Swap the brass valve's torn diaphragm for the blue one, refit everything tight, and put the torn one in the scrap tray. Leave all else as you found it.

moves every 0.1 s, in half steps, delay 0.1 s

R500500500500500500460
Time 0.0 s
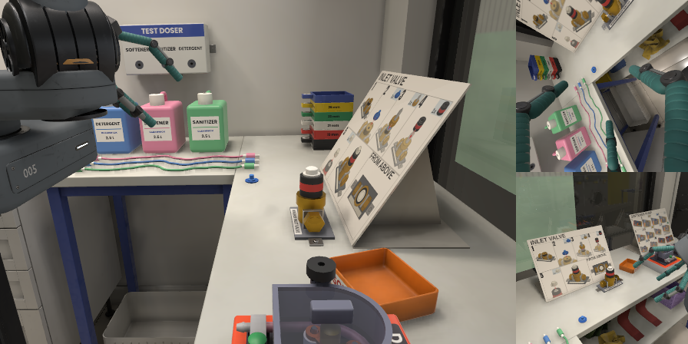C518 R452522421554576537516534407128e440424364

R504498499501506504460
R510498497504514512460e505498474
R521494491510530525460e513498452
R534492481516548541460e515498438
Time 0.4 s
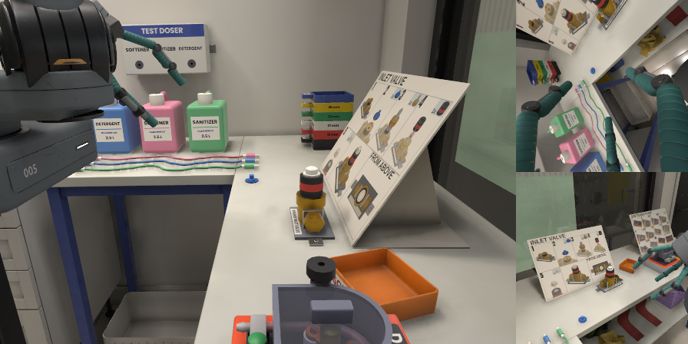C518 R453522421551579534506537407111e441424362

R545490480521566547465e506498437
R552488479522580548500
R554490478521588547500
R556494477520590542500
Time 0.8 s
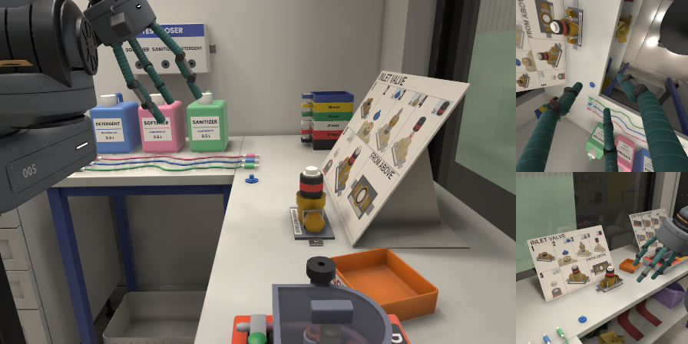C518 R462519417536590523445541427075e443423350

R556496477521592537500
R554498475519594531500
R554502475517596525500
R554504478517596522500
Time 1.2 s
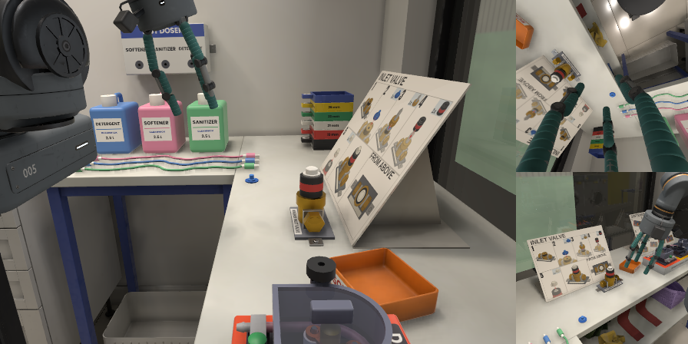C518 R474518413523596516404525489072e443423349

R554506478519596518500
R554508478518596514500
R555510480519596511500
R555512480522596508500
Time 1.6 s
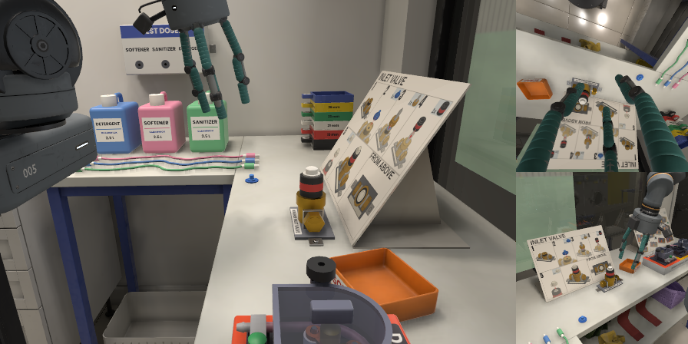C518 R486520408519597512421508560072e445424352

R555516480525596506500
R554518478526594505500
R555520480529596505500
R555522483532596503500
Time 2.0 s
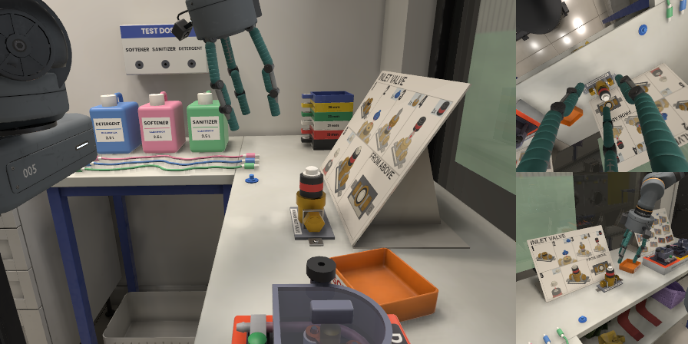C518 R499524404523596515482489598072e449425352

R555524483535594503500
R555526480538592503500e513512490
R552526482540586502500e513516490
R546526484538576501500e511514491
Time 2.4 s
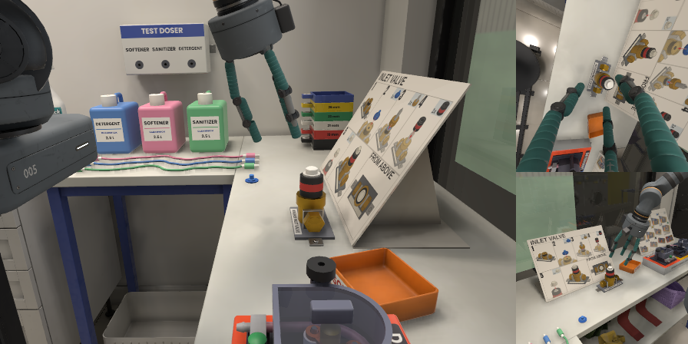C518 R510529401530593519543469585072e453427352

R535520490530558499500
R521514494520538500500
R510506497512520499500
R503502500504506499500
